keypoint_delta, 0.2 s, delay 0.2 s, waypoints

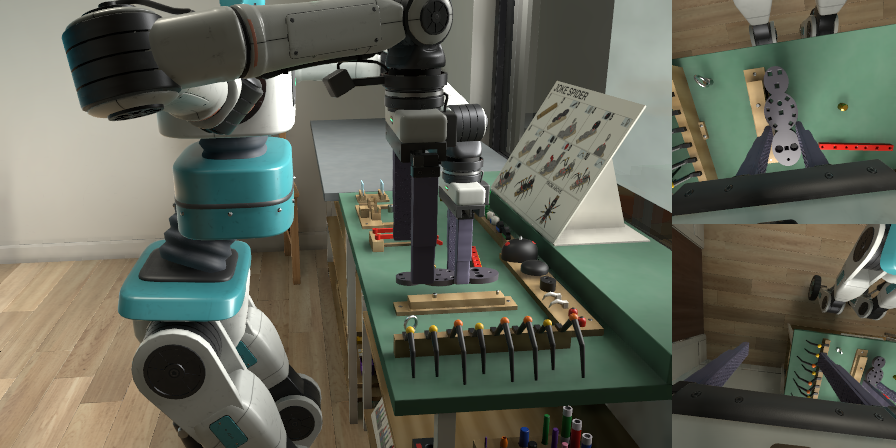R 82 272 728, 0 100 0, -5 0 100, 128. L 202 447 1083, 0 100 0, -7 0 100, 42. Base. Camera 497, -1 31 95, 100 2 0

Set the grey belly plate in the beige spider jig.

R500500500 L500500500501500490500500509 B500500500
